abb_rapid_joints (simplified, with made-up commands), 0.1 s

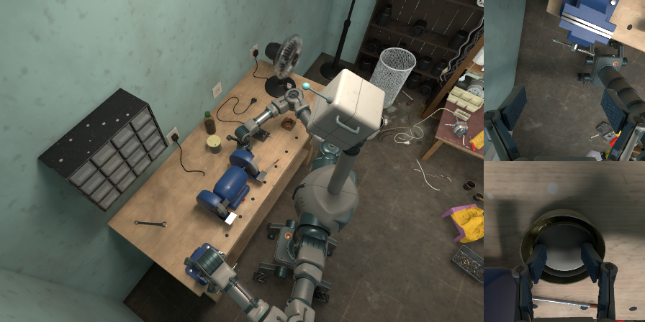R joints 96 56 -105 109 -92 78 -115, 455 -271 36, 0 -1 -100, -20 -98 1, 54. L joints 7 117 17 111 123 -99 27, 336 421 323, 0 0 -100, 0 -100 0, 96. Torso joints 368. Base. Camera 148 574 1472, 19 -48 -86, -95 -29 -4
T_ROB_R: MoveAbsJ [95.9,56.0,-105.2,109.4,-92.1,78.4,-114.9], v10, fine, tool0;
T_ROB_R: g_MoveTo 53.8;
T_ROB_L: MoveAbsJ [6.6,116.6,16.6,111.0,122.8,-98.5,26.5], v10, fine, tool0;
T_ROB_L: g_MoveTo 96.0;
Set_torso [367.7];
Set_base [0.0,0.0,0.0];

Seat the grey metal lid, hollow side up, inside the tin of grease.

T_ROB_R: MoveAbsJ [95.5,56.0,-105.4,109.2,-92.3,78.1,-115.0], v30, fine, tool0;
T_ROB_R: g_MoveTo 52.9;
T_ROB_L: MoveAbsJ [6.3,116.8,16.7,110.9,122.9,-98.4,26.5], v20, fine, tool0;
Set_base [-0.1,-0.1,0.0];
